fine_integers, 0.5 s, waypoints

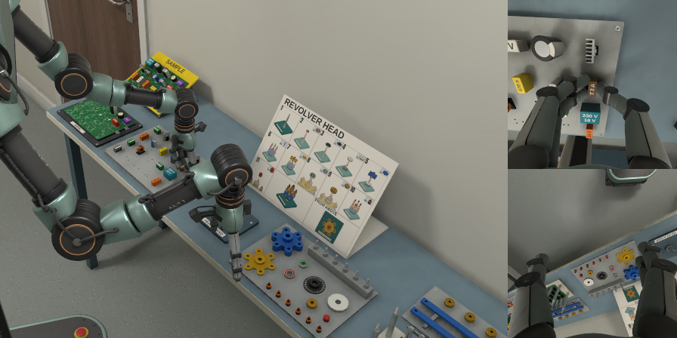R 509 -359 243, 0 0 -100, 0 100 0, 126, tips 0 -75 146, 12 74 147, -12 74 147. L 536 210 20, -2 4 -100, 43 -90 -4, 8, tips 0 13 146, 12 -12 147, -12 -12 147. Base. Camera 229 -1244 1245, 27 72 -64, 95 -30 6
50923,-35850,24309,5,-31395,-20,12610,0,-7489,14558,1152,7363,14674,-1151,7363,14674,53617,21034,1954,-30258,-6788,178,755,0,1271,14553,1151,-1158,14673,-1151,-1231,14673,0,0,0

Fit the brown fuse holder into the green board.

50911,-35856,24310,3,-31405,-13,12610,0,-7487,14560,1151,7360,14675,-1152,7360,14675,49962,25064,6081,-30807,-3368,92,0,0,378,14197,1151,-498,14419,-1151,-598,14476,-9,-14,-5
